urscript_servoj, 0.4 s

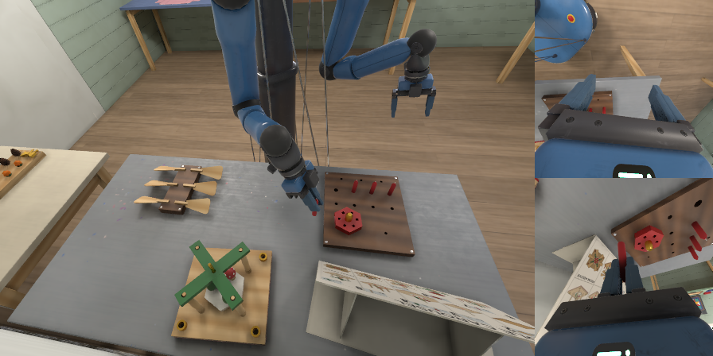R joints 12 -15 128 20 -90 -38, 423 -210 142, 44 26 -86, -50 87 0, 13. L joints 17 -20 143 0 -112 -66, 310 287 173, 19 6 -98, 73 66 18, 94. Torso joints 758. Base. Camera 717 -487 721, -59 28 -76, 51 86 -8
servoj([0.2108, -0.2581, 2.2359, 0.3512, -1.5646, -0.6637]) # right
rq_move(220) # right
servoj([0.3009, -0.3478, 2.4993, -0.0013, -1.9547, -1.1479]) # left
rq_move(0) # left
set_torso([0.758])
set_base([0.000, 0.000, 0.0000])

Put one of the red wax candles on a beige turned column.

servoj([0.4799, -0.0619, 2.1409, 0.4383, -1.7451, -0.8217]) # right
rq_move(254) # right
servoj([0.3001, -0.3479, 2.4995, -0.0018, -1.9550, -1.1473]) # left
set_base([0.000, 0.000, -0.0001])
